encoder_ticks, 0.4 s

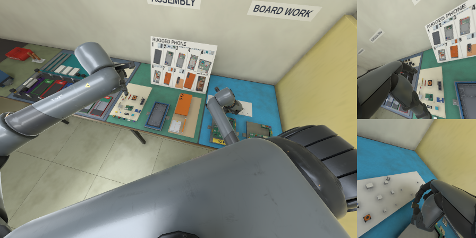R joints -11 13 2 105 -24 -97 92, 378 -458 37, -1 0 -100, -13 -99 0, 2, tips 17 33 107, 25 59 109, 6 44 66, -13 41 58. L joints 56 52 -59 118 39 -83 74, 583 78 267, 0 0 -100, -100 0 0, 96, tips 17 13 122, 29 -106 123, 6 -107 125, -18 -107 121. Torso joints 760. Base. Camera 113 -22 676, 45 -16 -88, -34 -94 0
1920,2191,2067,3238,1776,943,3096,2,17,33,107,25,59,109,6,44,66,-13,41,58,2681,2637,1376,3393,2488,1099,2890,96,17,13,122,29,-106,123,6,-107,125,-18,-107,121,760,0,0,2048

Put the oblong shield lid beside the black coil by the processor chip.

1643,2249,1904,3475,1749,1141,2960,0,18,36,106,25,56,107,6,45,65,-13,41,58,2682,2636,1376,3392,2487,1099,2890,96,17,13,122,29,-106,123,6,-107,125,-18,-107,121,760,0,0,2048
